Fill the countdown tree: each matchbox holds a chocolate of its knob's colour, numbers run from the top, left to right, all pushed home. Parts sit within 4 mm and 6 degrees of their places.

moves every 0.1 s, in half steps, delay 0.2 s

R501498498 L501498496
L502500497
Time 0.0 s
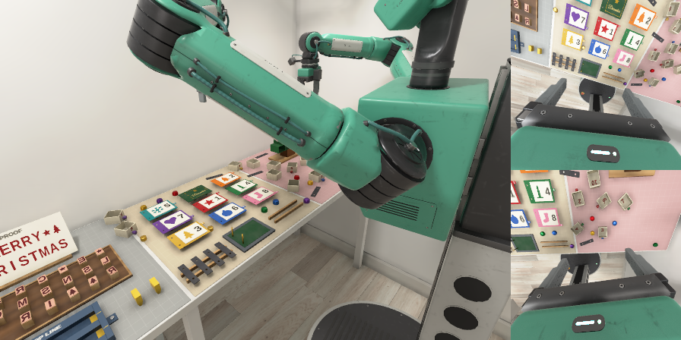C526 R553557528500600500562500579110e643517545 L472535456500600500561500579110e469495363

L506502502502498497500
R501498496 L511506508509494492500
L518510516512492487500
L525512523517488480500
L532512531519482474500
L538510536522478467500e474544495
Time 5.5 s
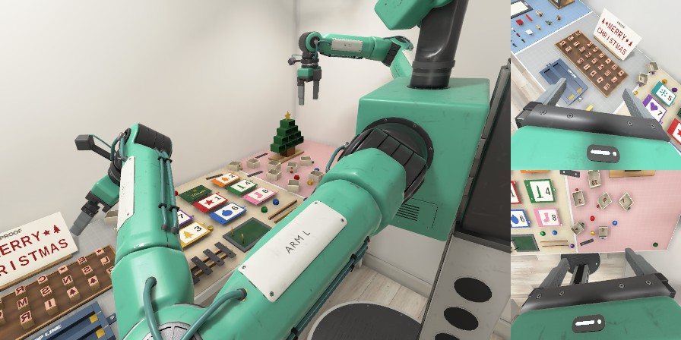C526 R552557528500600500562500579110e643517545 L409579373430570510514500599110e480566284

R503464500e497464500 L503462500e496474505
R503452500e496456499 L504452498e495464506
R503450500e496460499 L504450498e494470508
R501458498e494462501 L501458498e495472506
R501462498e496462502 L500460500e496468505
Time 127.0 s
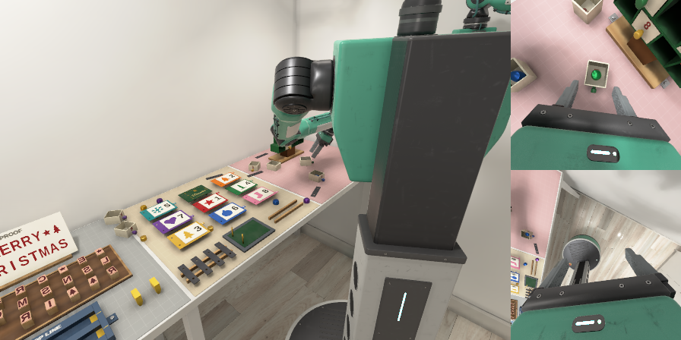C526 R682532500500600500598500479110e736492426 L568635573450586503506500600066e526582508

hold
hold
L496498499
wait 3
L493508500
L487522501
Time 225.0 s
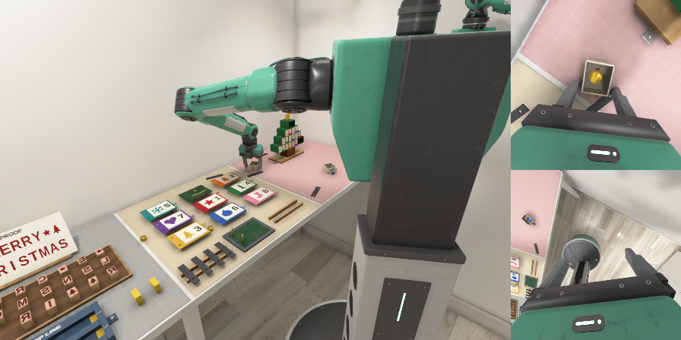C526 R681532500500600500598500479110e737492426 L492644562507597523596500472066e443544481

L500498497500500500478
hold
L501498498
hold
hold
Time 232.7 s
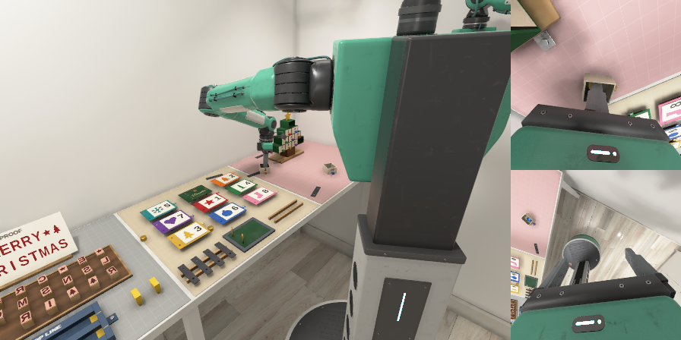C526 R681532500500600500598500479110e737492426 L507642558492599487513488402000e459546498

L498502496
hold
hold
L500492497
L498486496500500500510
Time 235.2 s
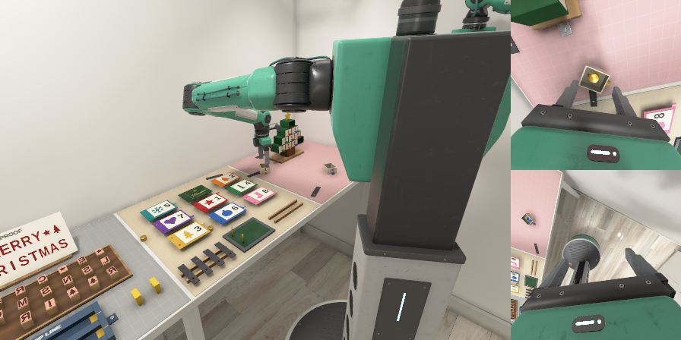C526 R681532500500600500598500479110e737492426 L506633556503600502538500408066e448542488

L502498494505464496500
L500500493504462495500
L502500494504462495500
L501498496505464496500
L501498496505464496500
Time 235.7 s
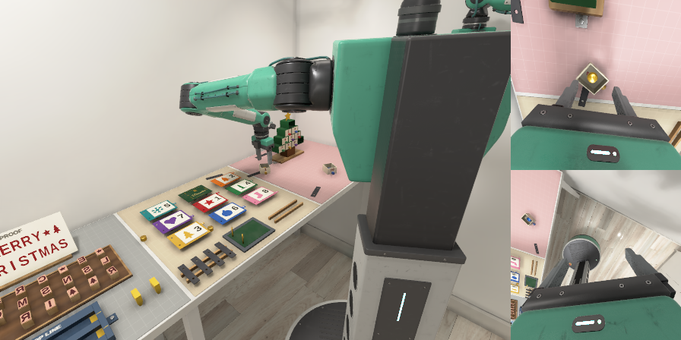C526 R681532500500600500598500479110e736492426 L506633554507600506568500427066e446542485

L502500494505464496500
L501500496507464498500
L501498496507464498500
L501498496505464496500
L499500494504464498500
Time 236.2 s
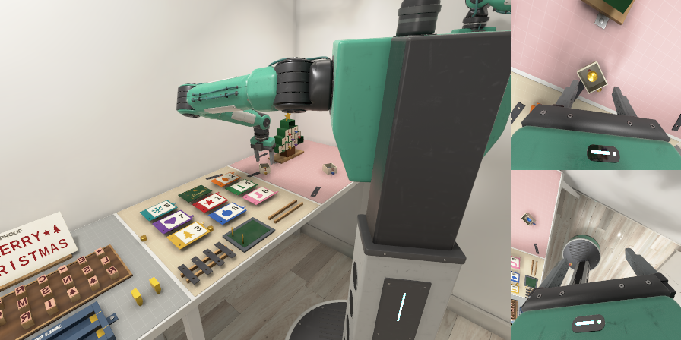C526 R681532500500600500598500479110e736492426 L507634554507599514590500457066e444542482

L499500494506462499500
L499498494507462500500
L499498494507464500500e502498504
L501498496506470499500
L500498497504476498500
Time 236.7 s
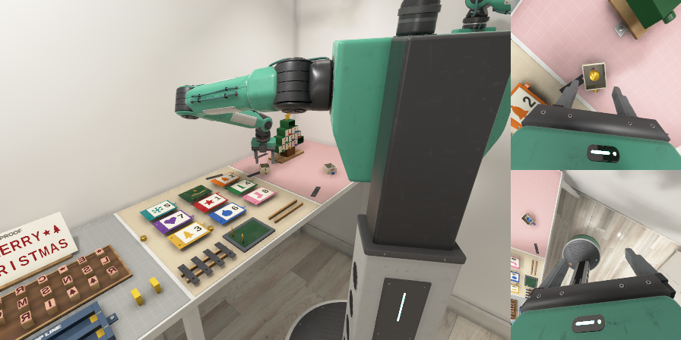C526 R681532500500600500598500479110e736492426 L507634553501598521600500491066e443543481

L501498496503480500500
L500498497503484502500
L500498497502490501500
hold
hold
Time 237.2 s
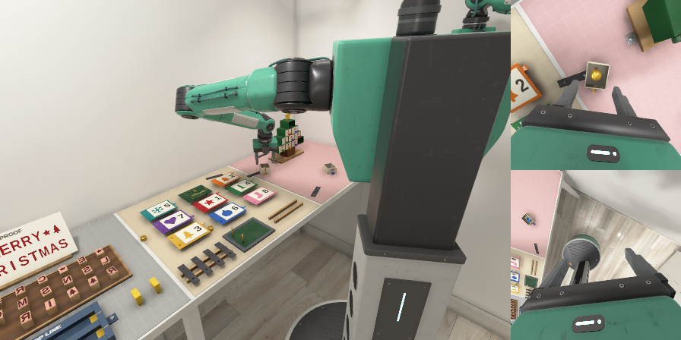C526 R681532500500600500598500479110e736492426 L507634552497597524599500511066e444543482

L500514497
L500528497501498498500
L500538497
L501540498
L501534498
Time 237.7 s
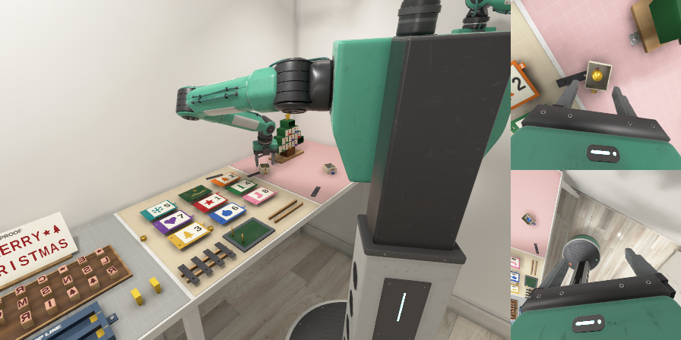C526 R681532500500600500598500479110e736492426 L506638552497597524599499513066e445545482

L501520498
L500508497
hold
hold
L501496498500500500477
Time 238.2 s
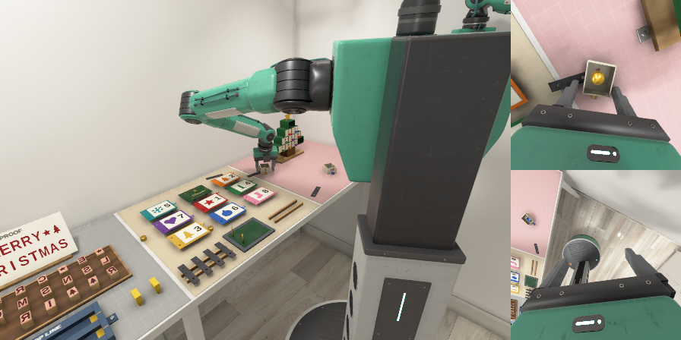C526 R681532500500600500598500479110e736492426 L506645552497597524599499513066e446548483

hold
hold
hold
hold
hold
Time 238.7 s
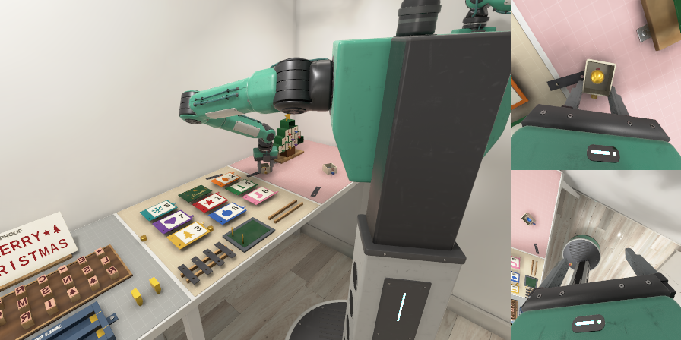C526 R681532500500600500598500479110e736492426 L507645552497597524599499513047e446548483

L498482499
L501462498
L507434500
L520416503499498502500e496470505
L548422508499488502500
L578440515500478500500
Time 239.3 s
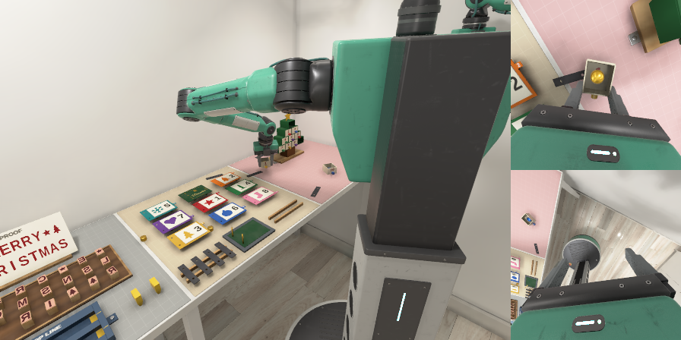C526 R681532500500600500598500479110e736492426 L508632552497597524599500514047e444543482

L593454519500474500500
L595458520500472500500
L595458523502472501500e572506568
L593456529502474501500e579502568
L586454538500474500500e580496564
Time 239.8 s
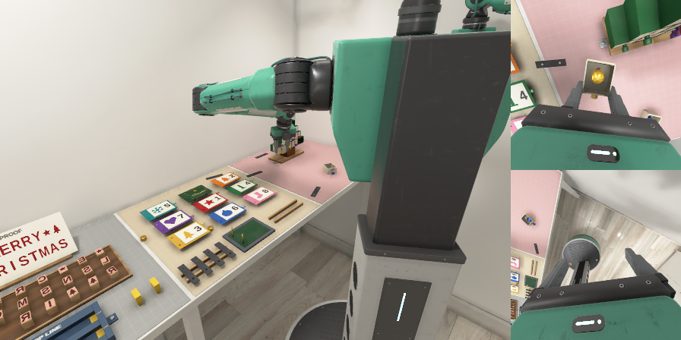C526 R681532500500600500598500479110e736492426 L529620557492597522594500535047e455545494

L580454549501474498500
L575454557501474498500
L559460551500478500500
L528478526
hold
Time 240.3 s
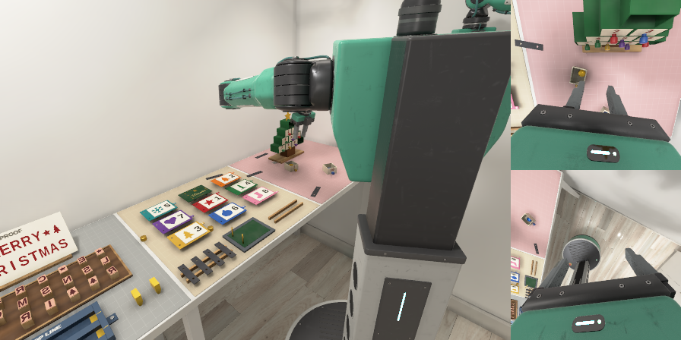C526 R682532500500600500598500479110e736492426 L553607571486597519581500558043e480543513

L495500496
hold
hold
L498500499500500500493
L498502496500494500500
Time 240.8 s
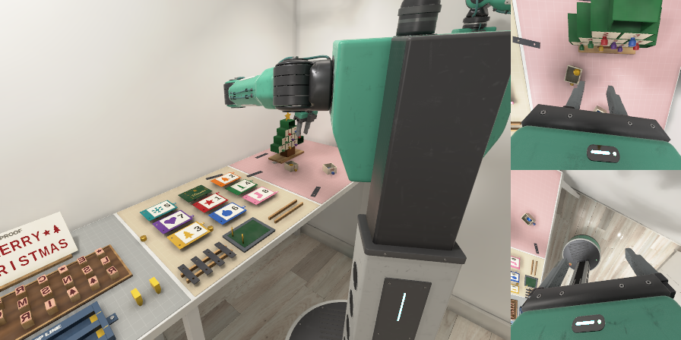C526 R681532499500600500598500479110e737492426 L554606572486597519581500559043e481543513

L495504494498488499500
L492510491497478498500
L485516489498470496500
L487520488496466495500
L485522487496466495500
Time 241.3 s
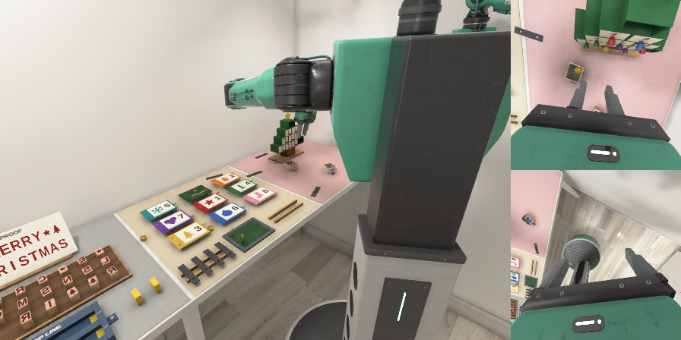C526 R682532500500600500598500479110e737492426 L553609570485598516573501568036e482545513

L485522487498464496500
L485522487498464496500
L487520488496464495500e498510496
L487520488498464493500
L487522488499464494500
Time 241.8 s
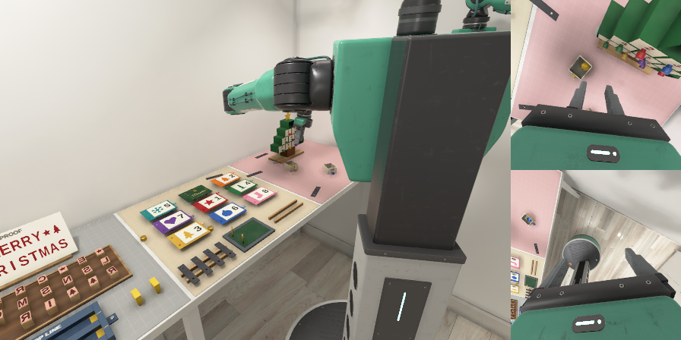C526 R682532500500600500598500479110e737492426 L549615567485599508546500589036e480549511

L487522488499464494500
L487520488499466494500
L488520486499466494500
L489520487500464493500
L488520489500464493500
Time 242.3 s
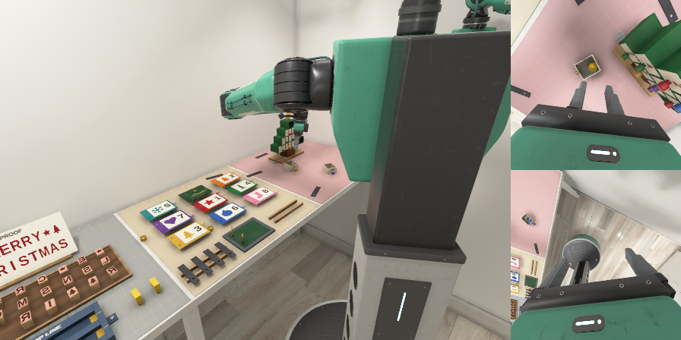C526 R682532500500600500598500479110e737492426 L546622564490599501511500599036e477554508

L485520489502464494500e490512490
L487522488502464494500e489506492
L488520489502464494500e488510489
L487520491502466494500
L488520489502466494500
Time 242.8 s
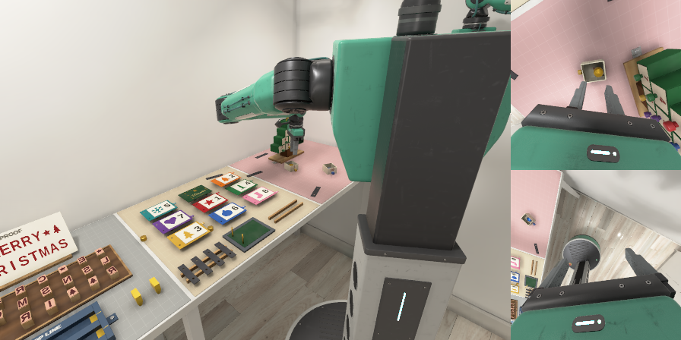C526 R682532500500600500598500479110e737492426 L542628562496600499476500597036e472557504

L490518490502468494500
L490514493502476497500
L494508495501484498500
R500498497
hold
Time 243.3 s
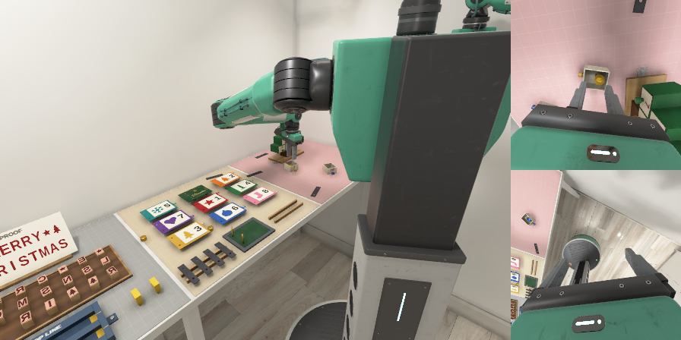C526 R681532500500600500598500479110e737492426 L540632560500600500453500588036e469560501

hold
L501498498500500500464
hold
hold
L498498499
hold
